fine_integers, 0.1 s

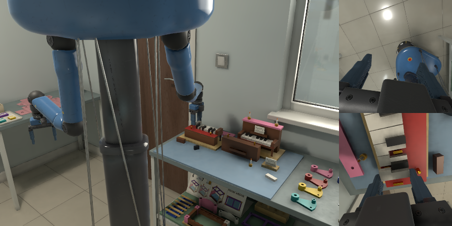R 573 -400 842, 0 -1 -100, -71 71 0, 55. L 310 440 899, 0 0 -100, 30 -95 0, 94. Base. Camera -1088 -81 1563, 93 -8 -37, -9 -100 -1
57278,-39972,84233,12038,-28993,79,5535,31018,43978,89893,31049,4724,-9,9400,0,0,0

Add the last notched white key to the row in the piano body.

57196,-39951,83500,12040,-29000,91,4740,31020,43971,89899,31049,4724,-10,9400,-5,-7,-3
